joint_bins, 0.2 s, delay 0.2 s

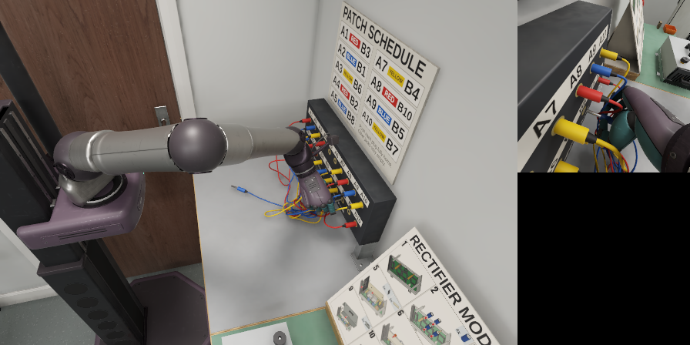R joints 35 69 56 86 76 -68 -22, 674 -83 115, 44 13 -89, -1 -99 -15, 1, tips 16 35 106, 19 57 109, 6 45 63, -10 44 56, -22 42 51. Torso joints 804. Base. Camera 345 -642 836, 15 71 -69, 98 -22 -1

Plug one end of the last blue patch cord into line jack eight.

129 127 128 131 128 128 130 1 127 123 132 127 133 132 128 128 127 128 128 128 128 128 128 128 128 128 128
